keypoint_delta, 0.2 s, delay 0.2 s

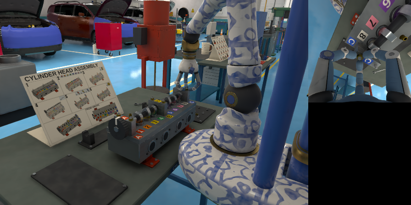R 159 329 1003, 0 100 0, -87 0 49, 18, tips 0 -17 132, 15 9 133, -14 8 132. Base. Camera 507, 1 37 93, 100 -2 0

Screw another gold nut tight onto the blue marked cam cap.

R500499500498501531502501468i500499499m500500500 B500500500
